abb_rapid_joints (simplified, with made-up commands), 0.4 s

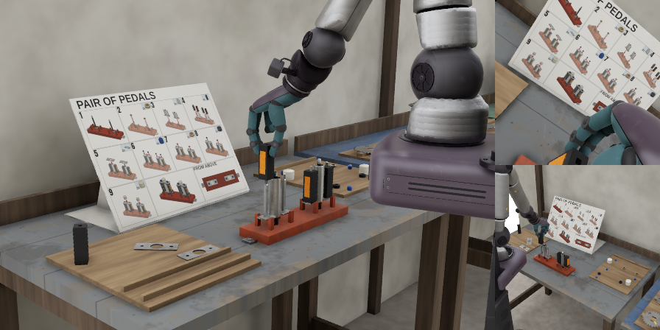R joints 35 11 26 141 41 -12 -35, 402 -53 984, 2 3 -100, 95 -31 1, 17, tips 15 29 124, 24 61 126, 6 61 125, -10 42 56, -22 42 51. Torso joints 736. Base. Camera -82 1117 1261, 40 -89 -24, -91 -41 1
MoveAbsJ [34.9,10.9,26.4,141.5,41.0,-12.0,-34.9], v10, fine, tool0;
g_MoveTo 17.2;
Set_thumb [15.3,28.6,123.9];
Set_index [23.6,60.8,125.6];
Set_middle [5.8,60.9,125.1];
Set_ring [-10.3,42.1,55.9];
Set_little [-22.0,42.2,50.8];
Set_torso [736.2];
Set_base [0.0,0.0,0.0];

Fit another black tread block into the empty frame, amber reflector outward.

MoveAbsJ [35.9,12.4,27.5,141.7,39.0,-13.6,-33.3], v20, fine, tool0;
g_MoveTo 2.4;
Set_thumb [16.7,41.8,120.2];
Set_index [22.5,53.0,123.2];
Set_middle [5.5,54.0,122.3];
Set_ring [-10.6,42.4,55.8];
Set_little [-21.5,41.8,51.0];
Set_base [0.0,-0.1,0.0];
